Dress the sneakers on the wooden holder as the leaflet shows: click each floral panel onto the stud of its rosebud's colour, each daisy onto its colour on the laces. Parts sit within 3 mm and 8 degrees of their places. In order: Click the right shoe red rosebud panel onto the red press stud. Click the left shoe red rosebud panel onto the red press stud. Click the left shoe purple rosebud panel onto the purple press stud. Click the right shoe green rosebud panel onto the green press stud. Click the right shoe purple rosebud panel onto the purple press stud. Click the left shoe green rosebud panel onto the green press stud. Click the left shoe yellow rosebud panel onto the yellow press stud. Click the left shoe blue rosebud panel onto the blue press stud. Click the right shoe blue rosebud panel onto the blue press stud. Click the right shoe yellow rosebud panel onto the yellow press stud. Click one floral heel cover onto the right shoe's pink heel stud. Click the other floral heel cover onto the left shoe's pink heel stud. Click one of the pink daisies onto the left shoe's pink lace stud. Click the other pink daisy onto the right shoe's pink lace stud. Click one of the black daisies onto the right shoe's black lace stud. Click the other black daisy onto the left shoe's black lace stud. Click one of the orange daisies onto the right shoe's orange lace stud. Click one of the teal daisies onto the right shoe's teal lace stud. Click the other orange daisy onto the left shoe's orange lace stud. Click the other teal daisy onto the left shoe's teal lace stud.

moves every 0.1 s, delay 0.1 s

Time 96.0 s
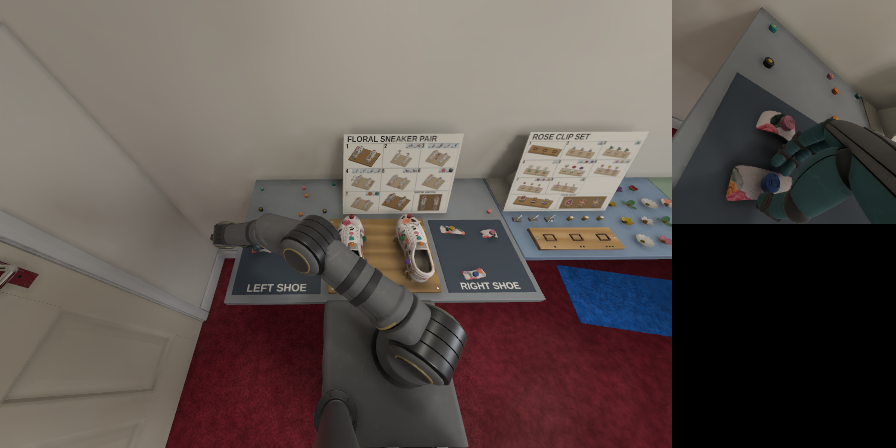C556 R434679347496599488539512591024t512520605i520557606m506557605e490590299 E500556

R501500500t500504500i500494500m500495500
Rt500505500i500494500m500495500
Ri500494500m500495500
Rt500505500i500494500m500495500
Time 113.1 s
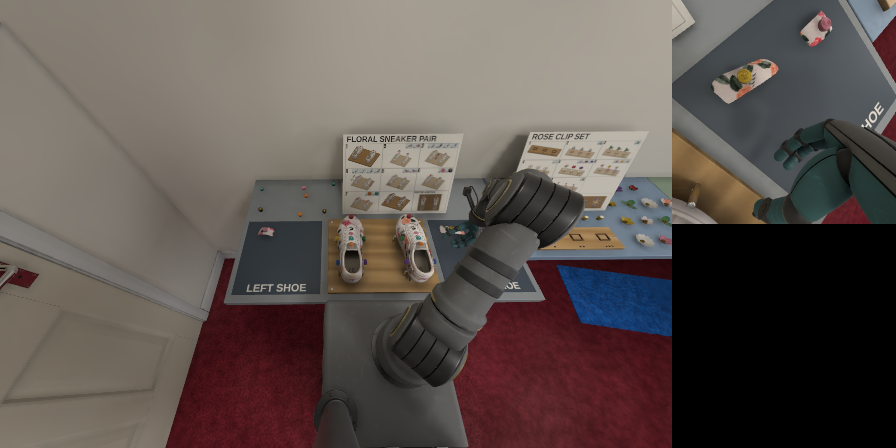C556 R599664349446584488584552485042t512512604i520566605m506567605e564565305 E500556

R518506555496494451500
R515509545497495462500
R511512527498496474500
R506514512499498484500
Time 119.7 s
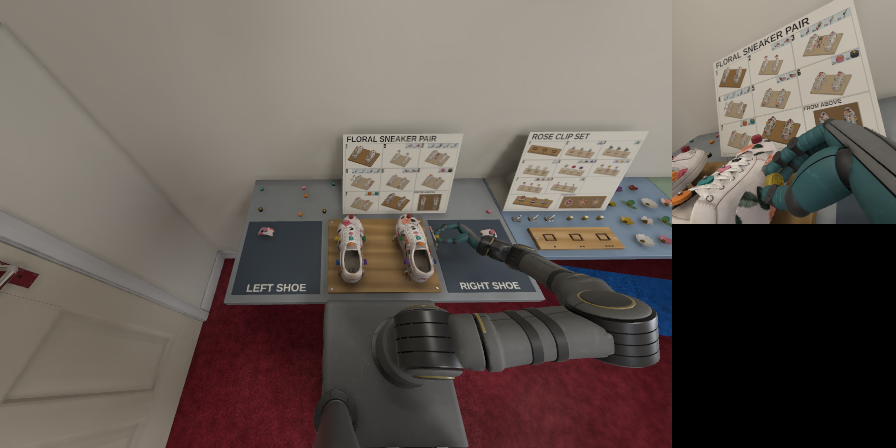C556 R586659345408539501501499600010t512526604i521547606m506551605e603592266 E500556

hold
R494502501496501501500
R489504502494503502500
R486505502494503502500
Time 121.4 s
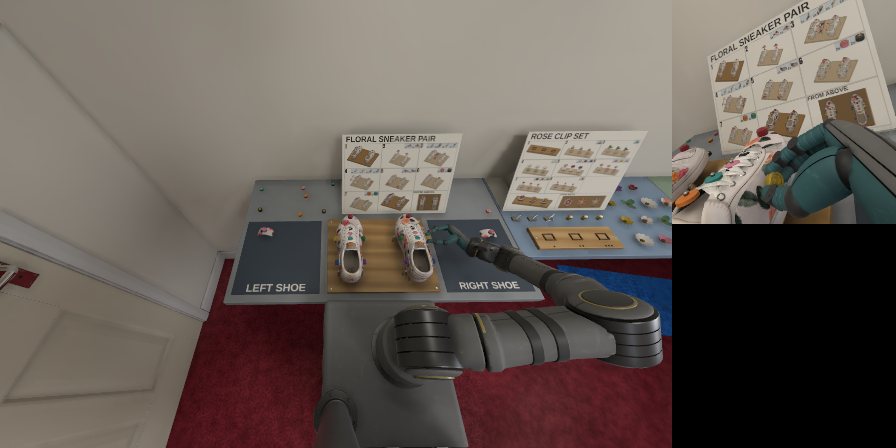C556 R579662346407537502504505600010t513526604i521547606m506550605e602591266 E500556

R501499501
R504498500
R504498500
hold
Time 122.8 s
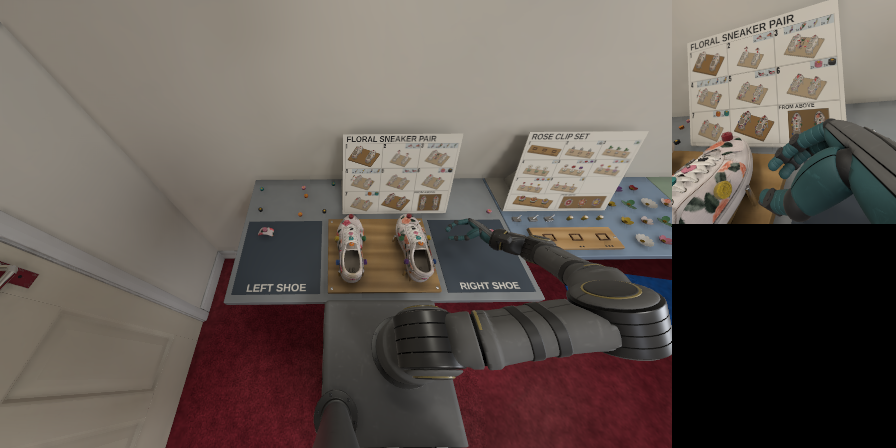C556 R601658349423563503508505600028t512518604i521559606m505560605e600583270 E500556

R579507518498506451500
R579507518498505451500
R577508518498505455500
R566510515498504464500i499500500
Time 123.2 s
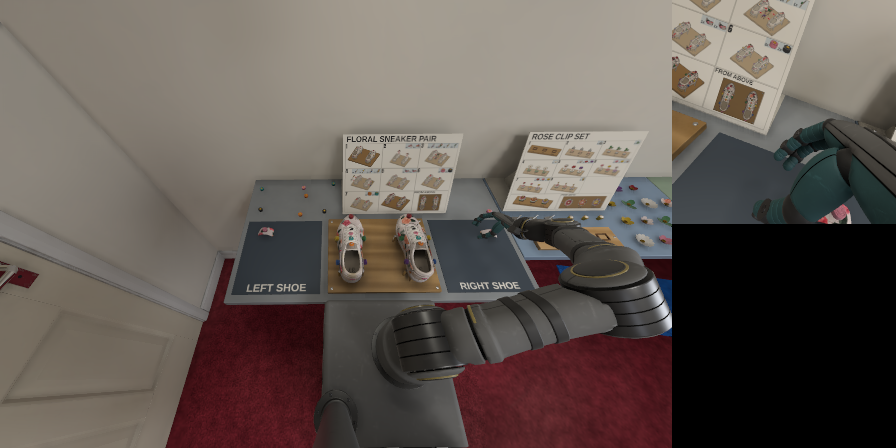C556 R626661354461592505515501599042t512512604i521567606m505566605e598580275 E500556

R552513512498503473500
R531515507499502483500
R516515504500501489500
R505511502500501495500
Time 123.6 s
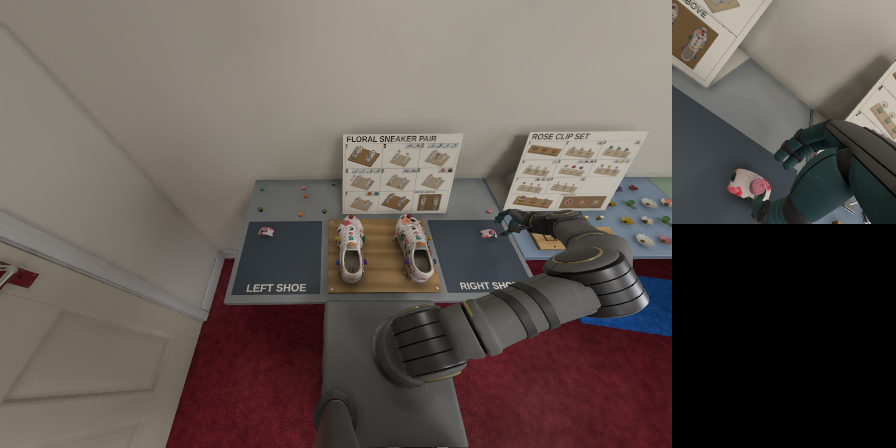C556 R647666358497600503518497598043t512511604i520567606m505566605e598584281 E500556

hold
hold
hold
hold
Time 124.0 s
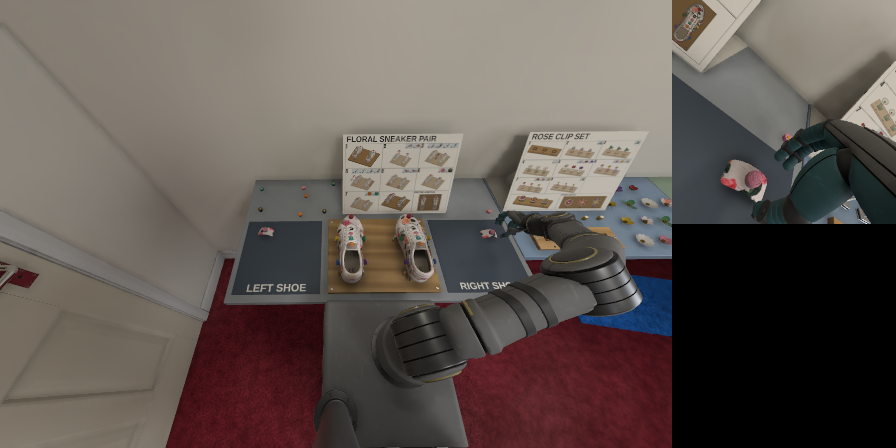C556 R648668358500600503519497598043t512511604i520567606m505566605e598585281 E500556

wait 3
R499499501
hold
hold
R498506503500502500500t500505501i500495500m500495500
R497512506500503500500
R497518508500504500500t500505500i500494500m500495500
R497520508501503499500t500505500i500494500m500495500
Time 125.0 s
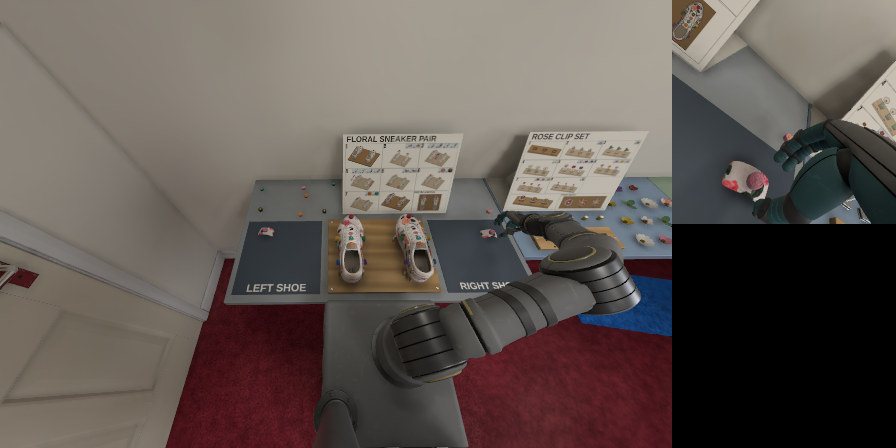C556 R647670359500600503521497598035t512515605i520563606m505562605e598586283 E500556

R498518505501503499500t500506500i500494500m500495500
R499515503t500505500i500493500m500495500
Rt500505500i500493500m500494500
Rt500506500i500493500m500494500
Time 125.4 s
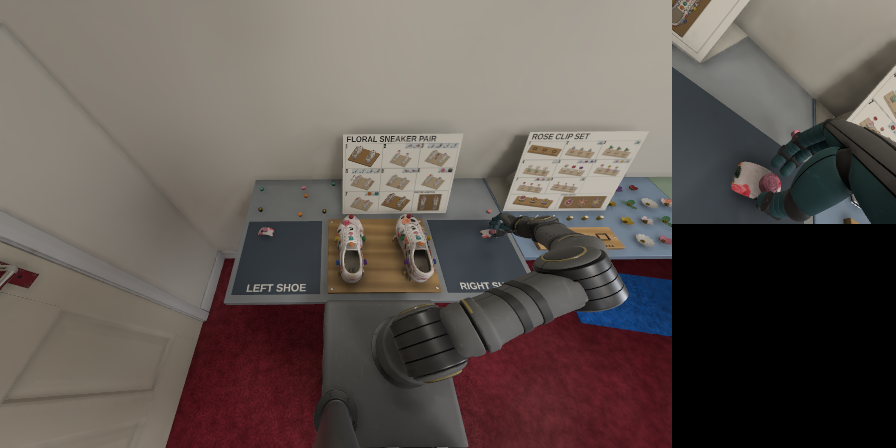C556 R647676361500600504524496597023t513521605i520556606m505557605e599589284 E500556

Ri500493500m500494500
R499500500t500506500i500493500m500494500
Rt500502500m500494500
Rt500501499i500498499m500496500
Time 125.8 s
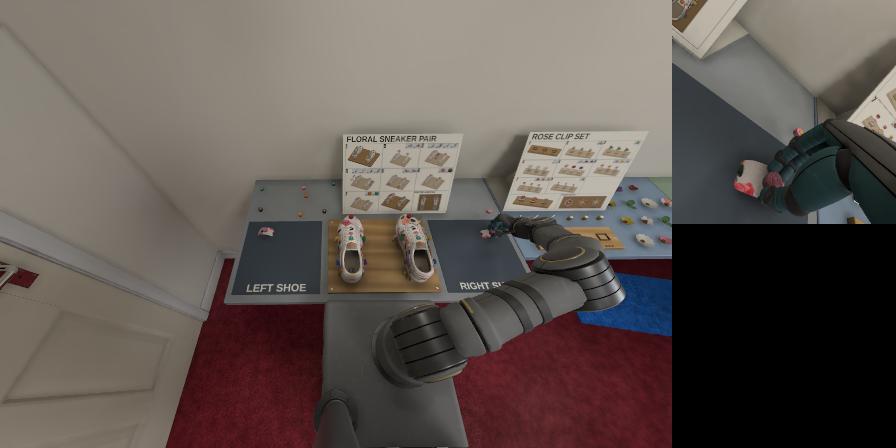C556 R647677361500600504524496597013t512525605i520549607m505550606e599589284 E500556

Rt501508498i499495498m500498499
Rt501514496i499493497m500497497
Rt502516495m500496497
hold
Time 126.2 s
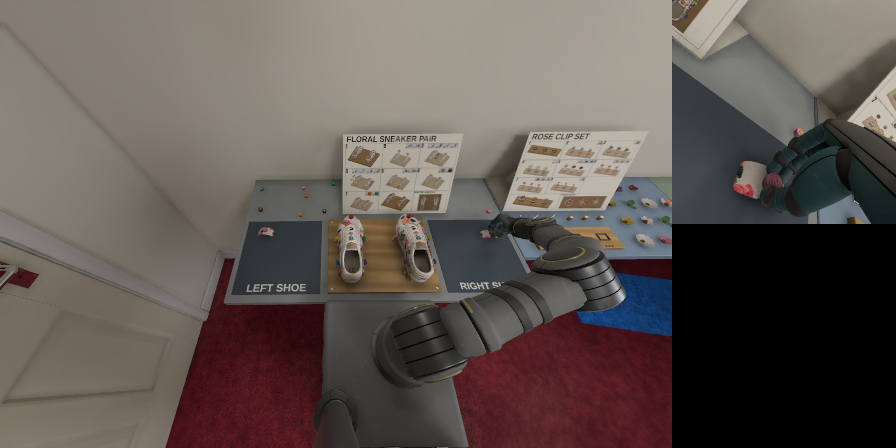C556 R646677361500600504524496597011t512525605i520548606m506550605e599589284 E500556

Rt502514496m499494498
R500498500500500501500i498492497m499494497
R501488499500504505500
R501477497500509510500
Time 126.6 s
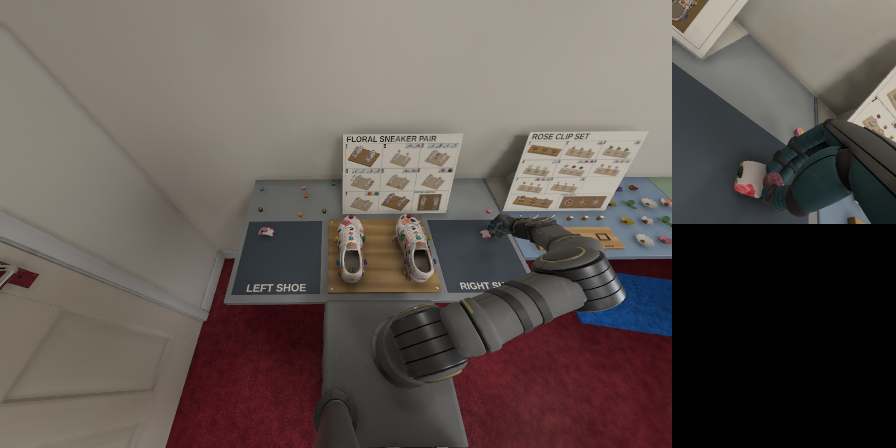C556 R646676361500600504524496597010t512526605i521548606m505550605e599589283 E500556

R502467489501516516500
R501463480502522523500
R502461471502529529500
R502459467503534534500
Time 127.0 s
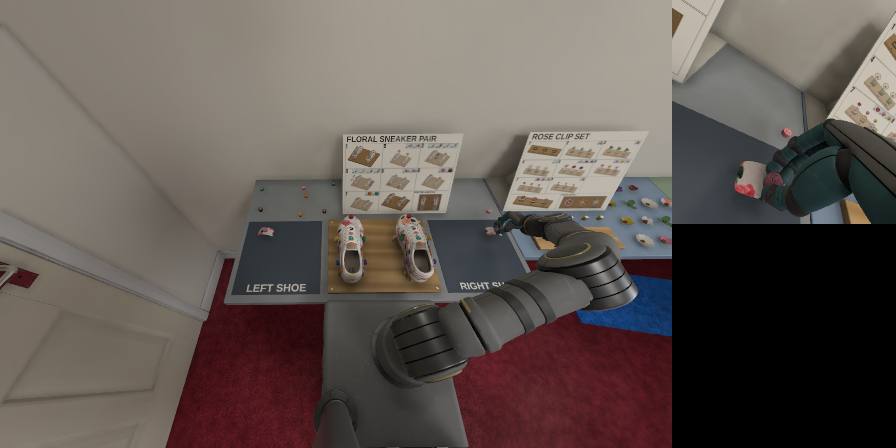C556 R647668358485599506539500592010t512526605i521548606m505549605e597583282 E500556

R501459466503536537500t503516495i497491497
R501460465503537539500
R500460465503537539500
R500460464503537538500e491480478
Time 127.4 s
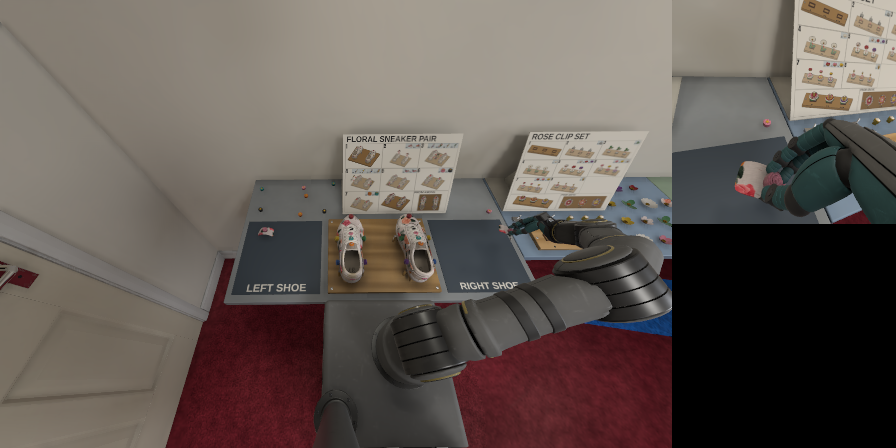C556 R646652346449582526571523566010t512526605i520548606m505549605e593573275 E500556

R499459464503534535500
R498461465503529531500
R498469470502522523500
R498479477501514515500
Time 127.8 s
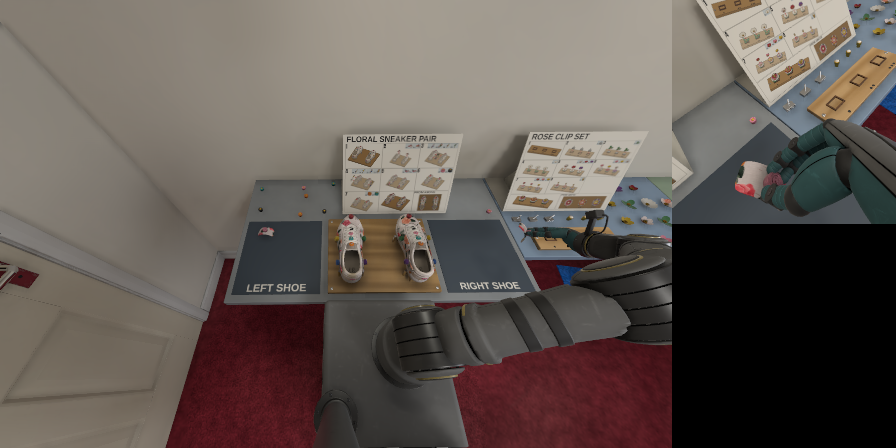C556 R645638334436557552577552538010t513526605i520548606m505549605e589566268 E500556

R499489487500507508500
R500495494
hold
hold
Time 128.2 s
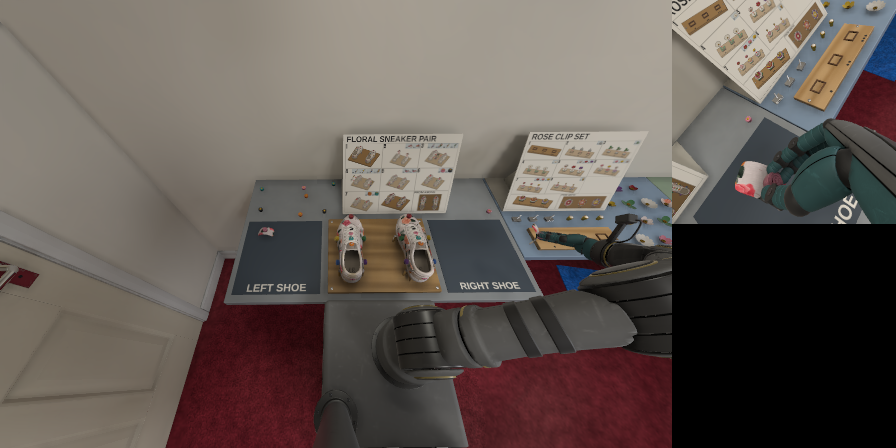C556 R645633330436550558575559531010t513526605i520548606m505549605e588565266 E500556

hold
hold
B500506500
B500517500
B500530500
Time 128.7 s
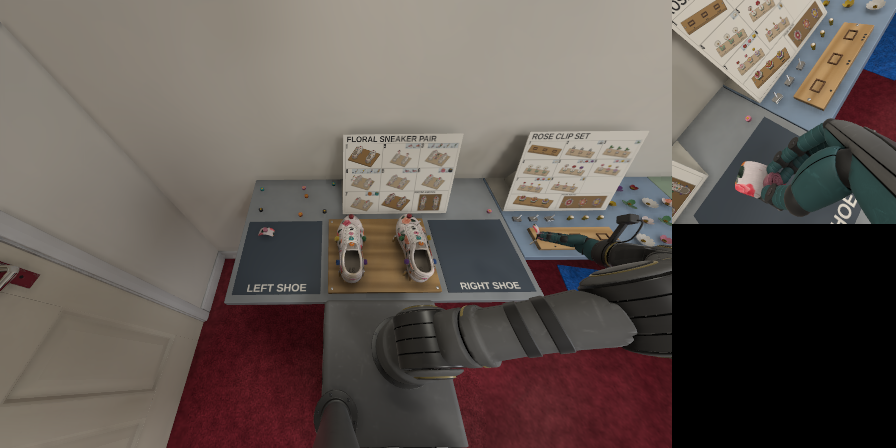C556 R644634330436550558574559531010t513526605i520548606m505549605e587565266 E500556

B499541500
B499551499
B499559499
B499566499
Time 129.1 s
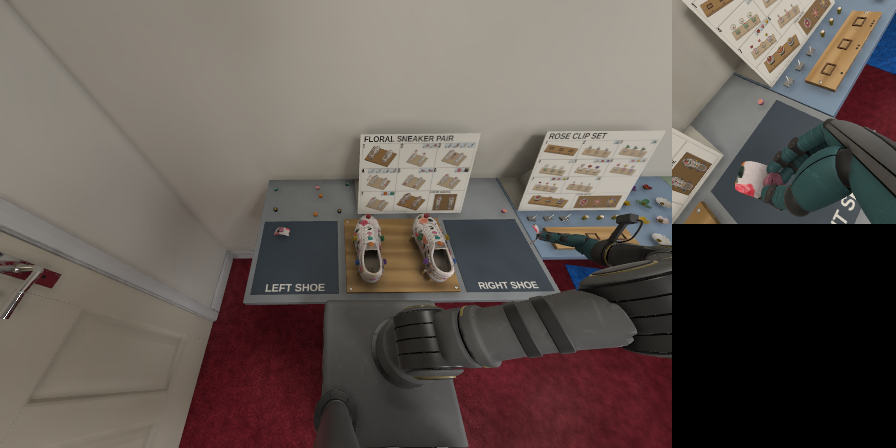C556 R645633330436550558574559531010t513526605i520548606m505549605e587565267 E500556

B498569500
B498570500
B499569500
B499565499
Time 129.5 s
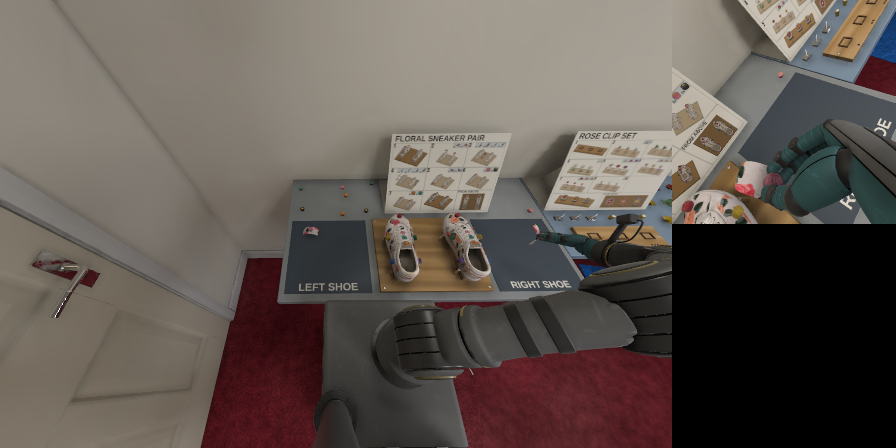C556 R645633330436550558574559531010t513526605i520548606m505549605e591565267 E500556

B499559499
B499550499
B500540500
B500529500
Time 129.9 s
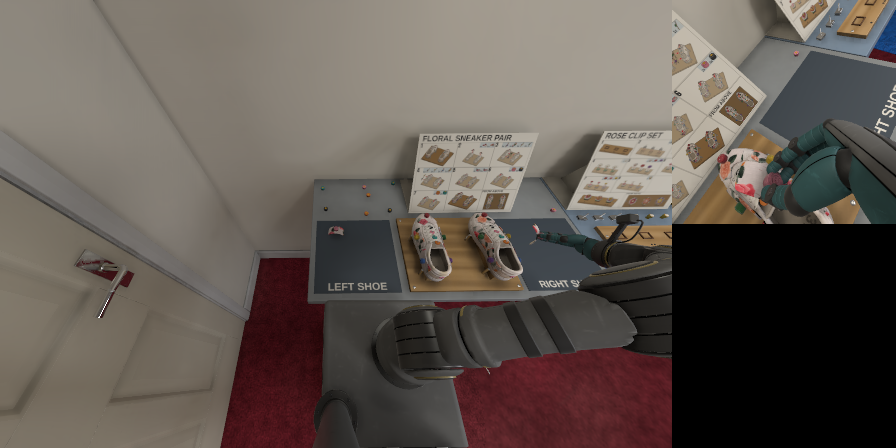C556 R645633330436550558575559531010t513526605i520548606m505549605e589565266 E500556

B500516500
hold
hold
hold
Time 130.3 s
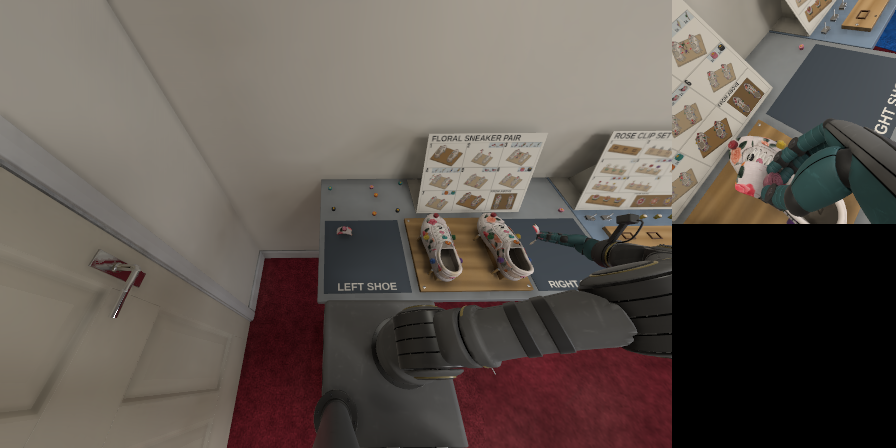C556 R645633330436550558574559531010t513526605i520548606m505549605e588565266 E500556

hold
hold
R499503488500505506500
R498508475500511514500
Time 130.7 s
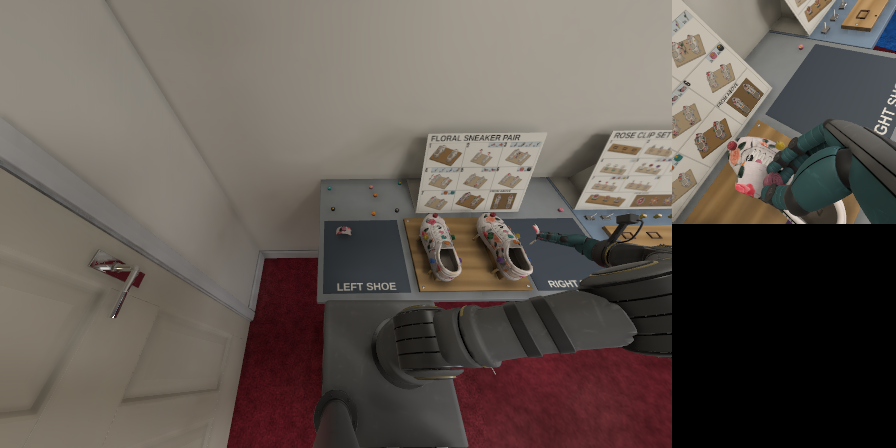C556 R645634329436550559574560531010t513526605i520548606m505549605e588565266 E500556

R496514460500521526500
R495520452500528535500
R494525450500534542500t501515495m500495498
R494528452500536545500
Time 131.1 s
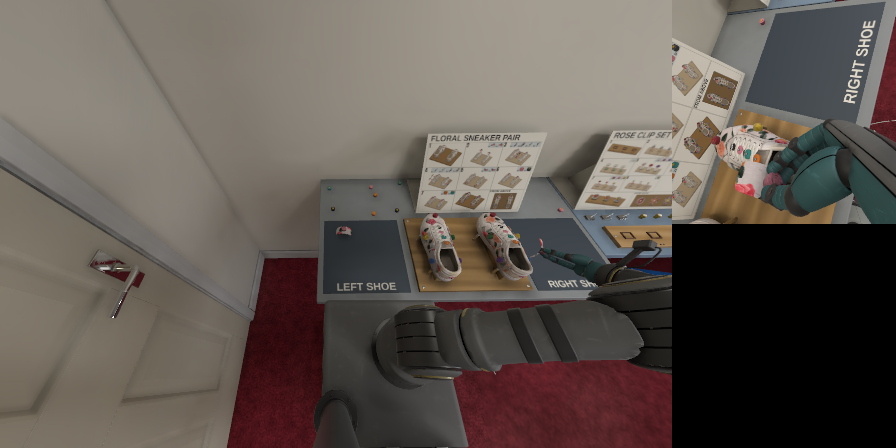C556 R644639315442527577554583512010t513526605i520548606m505549605e589566261 E500556

R493533458500537546500
R492537463500537546500
R493543472500535543500
R494545482500531539500
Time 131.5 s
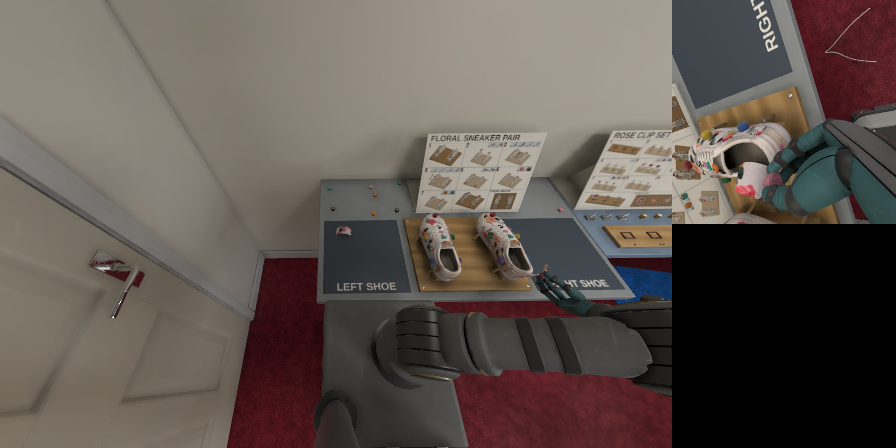C556 R642650302473503596506600499010t512526605i520548606m505550605e592570256 E500556

R495542494499524531500
R496535502499518522500
R498522505499510513500
hold
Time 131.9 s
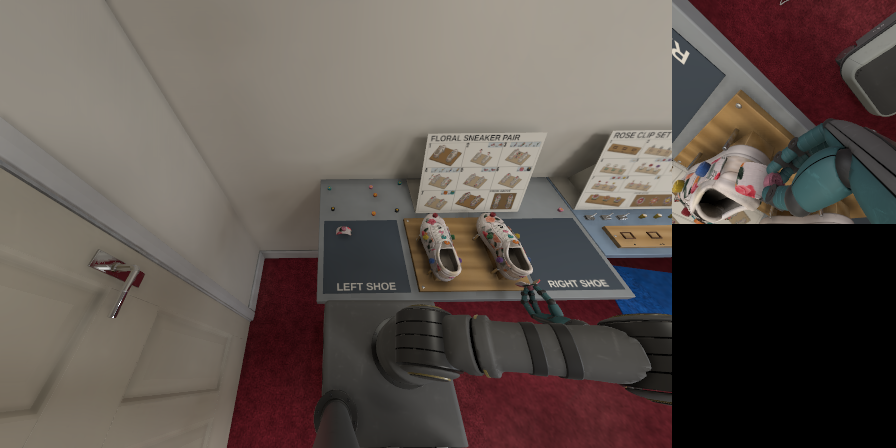C556 R642662301497498600475597501010t512526605i520548606m505550605e596577255 E500556

hold
Rt503515495i498490496
hold
R499499502500501500500
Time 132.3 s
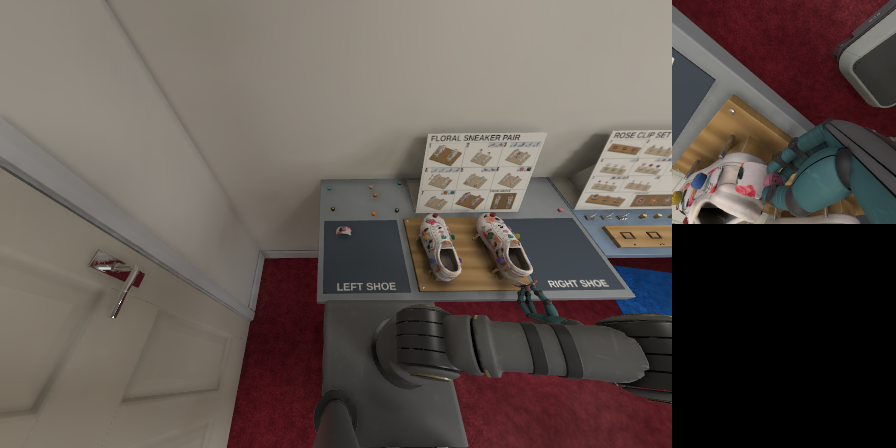C556 R642663301498498600473596501010t512526605i520548606m505550605e597578255 E500556

R499499508498503502500
R499499515497505504500
R500500517
R500500515
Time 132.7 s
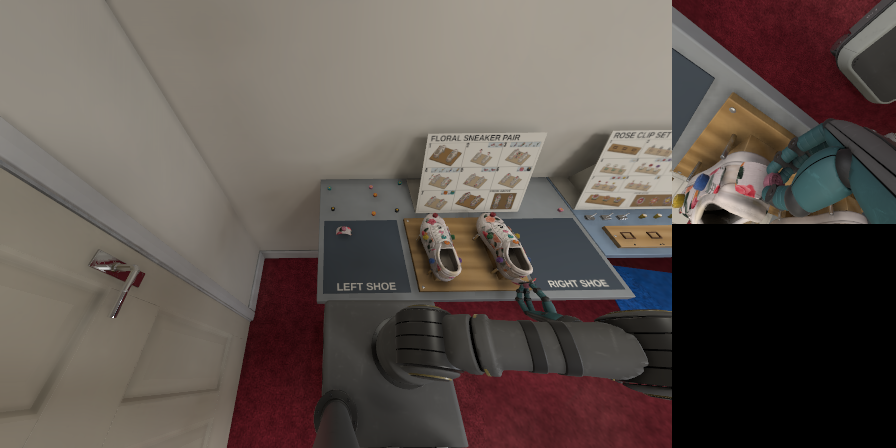C556 R642663305502501600470595500010t512526605i520548606m505550605e596576257 E500556

R500500511
R499499510
R499499509
R500499509
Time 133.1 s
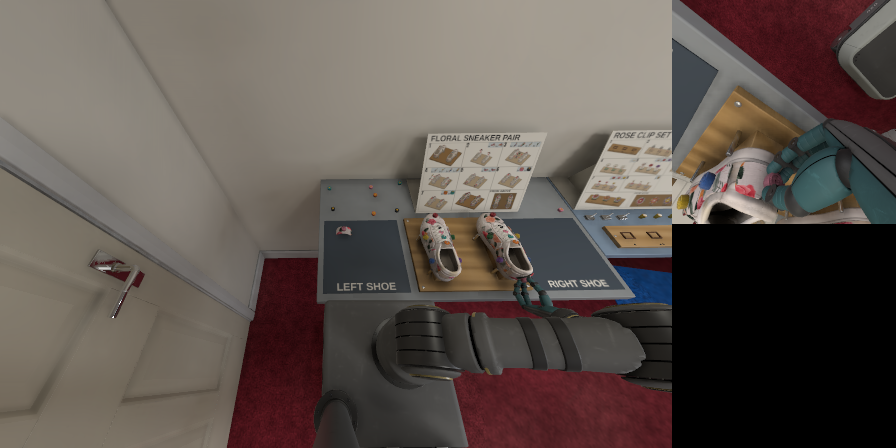C556 R642663308502501600470595500010t512526604i520548606m505550605e596576258 E500556

R500500509
R500500511e500500500
R499499513
R499499514
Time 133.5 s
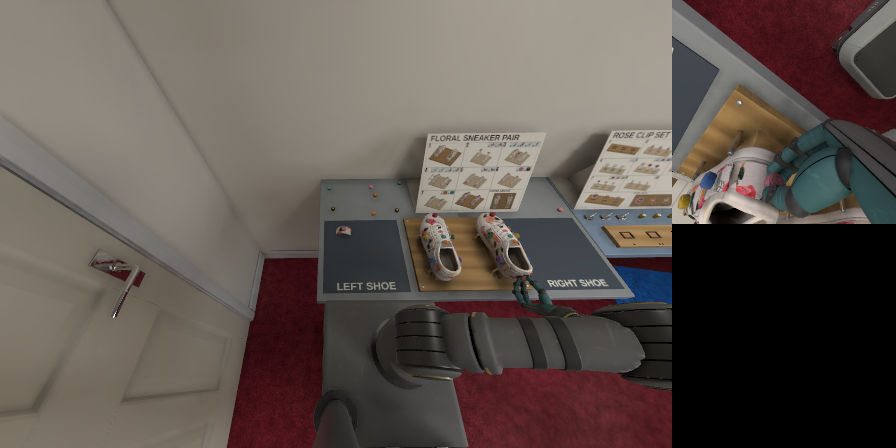C556 R642663309503501600470595500010t511526604i520548606m505550605e596576259 E500556

R499499514500500500500i499492497m500494497
R499499512
R499499508
R500499504
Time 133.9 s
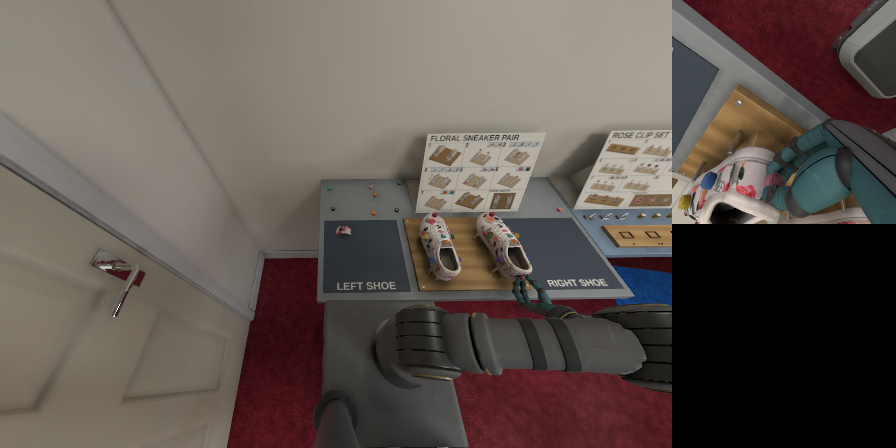C556 R642663309503501600470595500010t512526604i520548606m506550605e596576259 E500556

R500499499
R500499496
hold
hold
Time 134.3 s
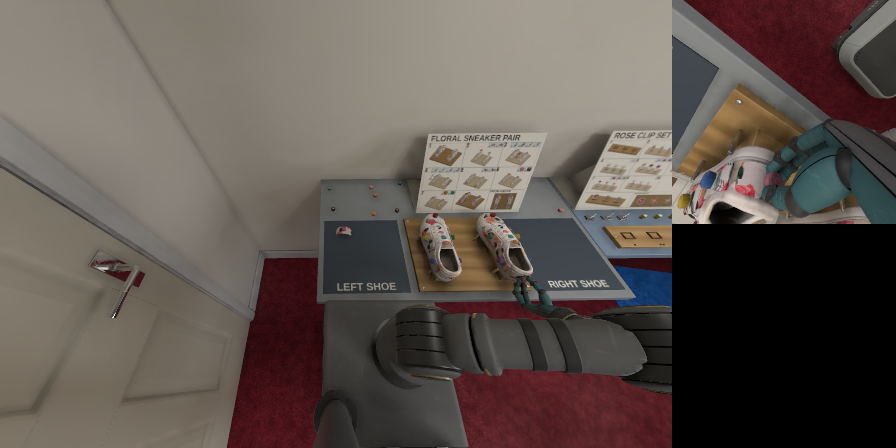C556 R642663308502501600470595500010t512526604i521548606m506550605e596576257 E500556

R500500497
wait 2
R500500496t501507498i499495499m499497499
R500499494t500501500i500501500m500500501
R499494489500497498500t500499500m500501500
R496487486500494495500t500498500i500502500m500502500
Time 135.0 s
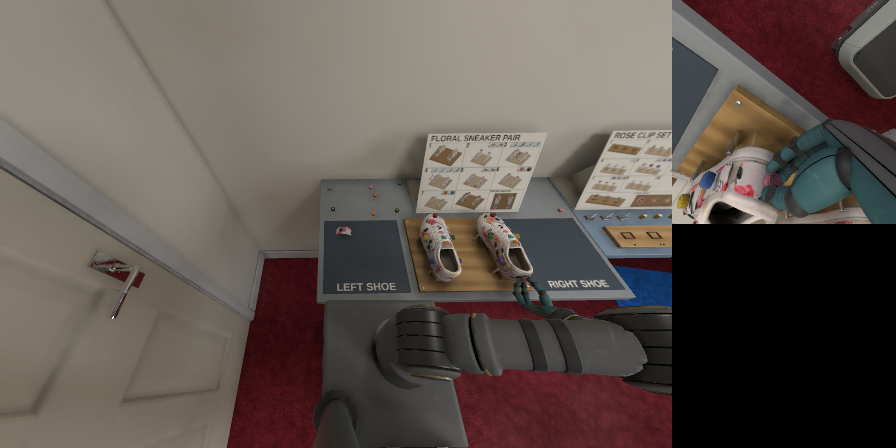C556 R642663306502501600470595500013t512526604i521550606m506552606e596576257 E500556

R488475490501488491500t500498500m500502499
R478464499502482486500t500496500i500504499m500503499
R464458512503473479500t500491500i499511499m500508500
R451457523505465473500t500487500i499516499m500513500
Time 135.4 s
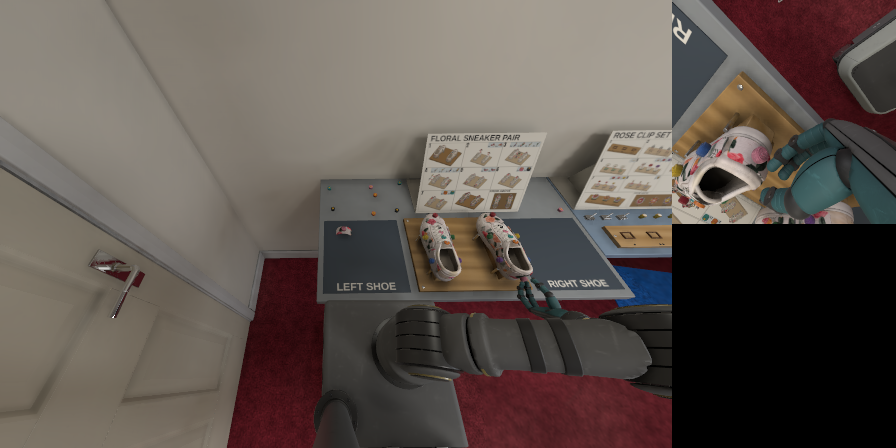C556 R635653305484500599485599497020t512522604i521554606m506555605e591568257 E500556

R443463532508458469500
R439470536510455468500t501494500
R440477537512453468500
R442482536513453469500
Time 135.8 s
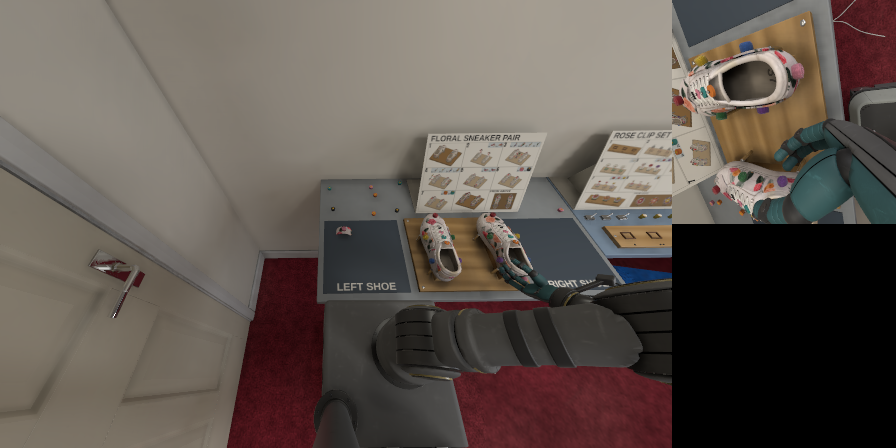C556 R614642315440506579521597509042t513512604i520567605m506566605e581558261 E500556

R444486535514452470500e484488510
R445489534516452471500
R445492533517452473500
R446493533519453474500
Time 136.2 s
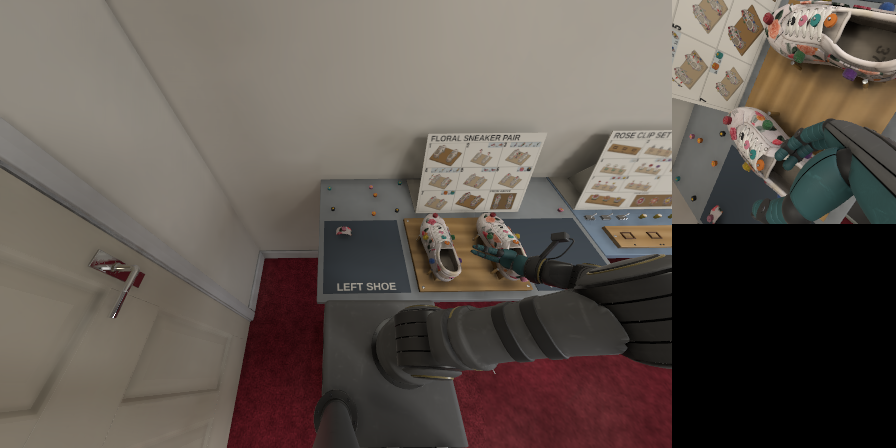C556 R594638325410523538539582543042t513512604i520567605m506566605e576555265 E500556

R446495533520453475500
R446496532521452476500
R445497532522452478500
R445498531523452479500
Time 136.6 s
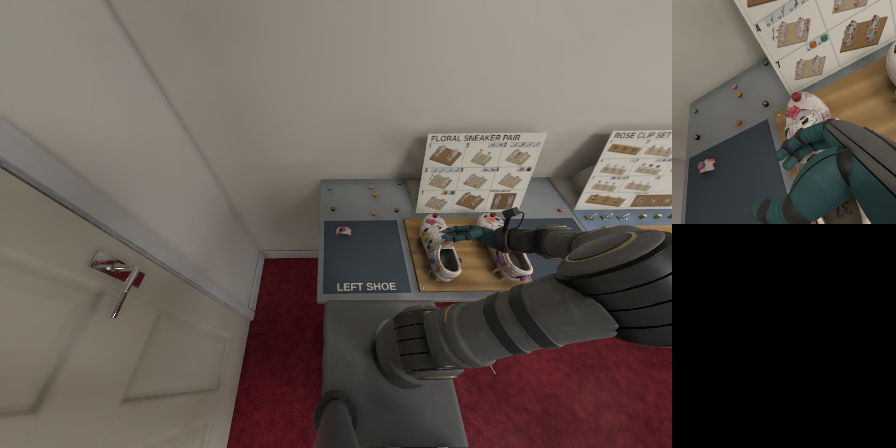C556 R576637334411545494524557578042t513512604i520567605m506566605e573553270 E500556

R444500531524452481500
R443502530524451482500
R443504530525451484500e504507520
R442505529526451485500e506509522
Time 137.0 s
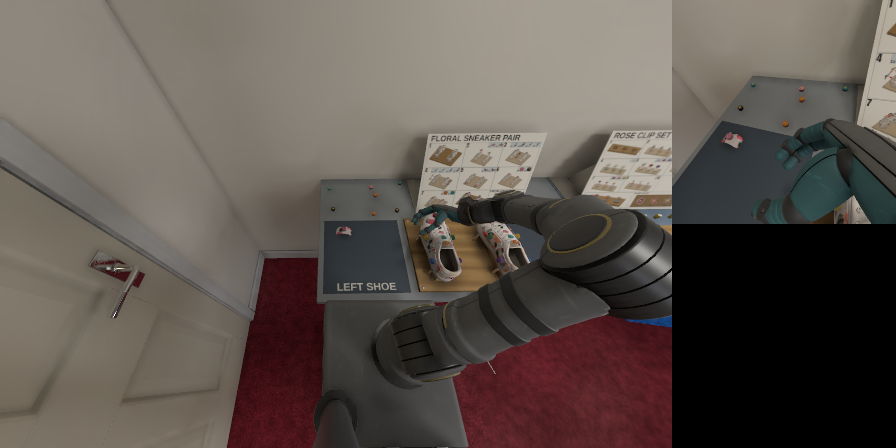C556 R558639344436569465483531593042t513512604i520567605m506566605e572554276 E500556

R441507529526451487500e506512526
R439509529527451488500e504514531
R438514529527451489500e503519537
R437519529527451490500
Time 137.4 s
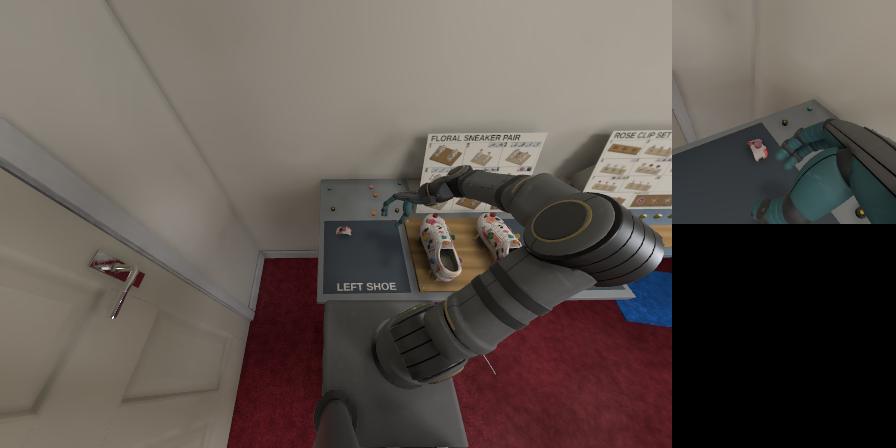C556 R539642353470588462435510575042t513512604i520567605m506566605e574559287 E500556

R436528528527451492500
R438537527526452494500
R446546523524457495500
R457550519521464497500
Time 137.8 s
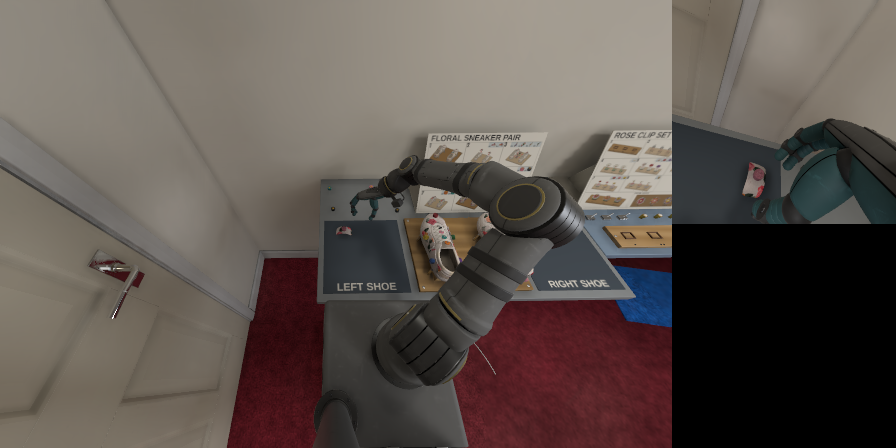C556 R519654363495598481404501530042t513512604i520567605m506566605e572570304 E500556

R472546511516473498500
R484537506511481499500
R494523502506490499500
hold
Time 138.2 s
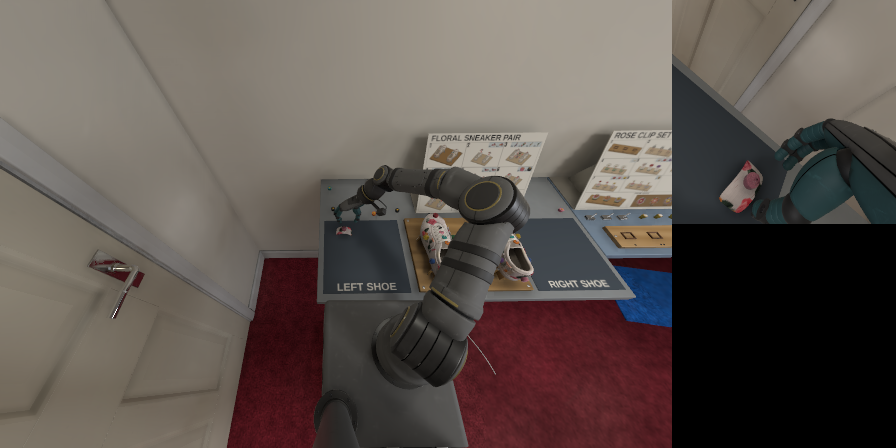C556 R511668366500600496400500503042t513512604i520567605m506566605e570580313 E500556

R500503500
hold
hold
R498505498500501500500t500504500i500497500m500497500
R495511496500502500500t500506500i500495500m500495500
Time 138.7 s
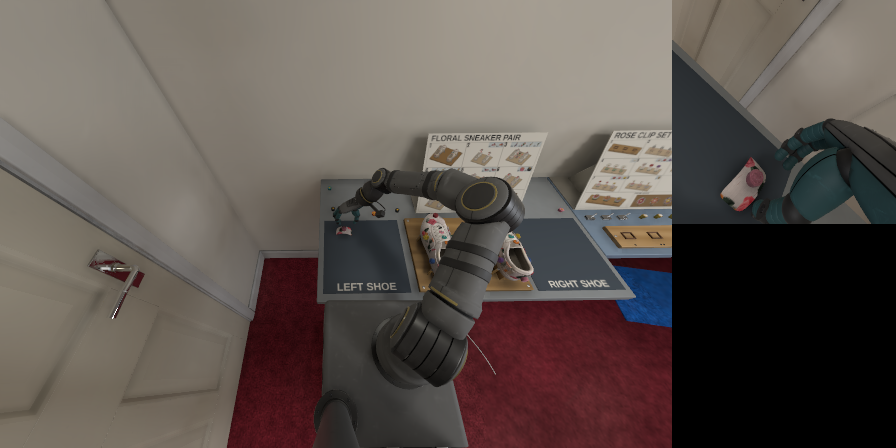C556 R511668366500600496400500503042t513512604i520567605m506566605e570580313 E500556

R493517495
R494519495500502500500t500505500i500495500m500495500
R496517497t500504500i500495500m500495500
R499513498t500504500i500495500m500495500
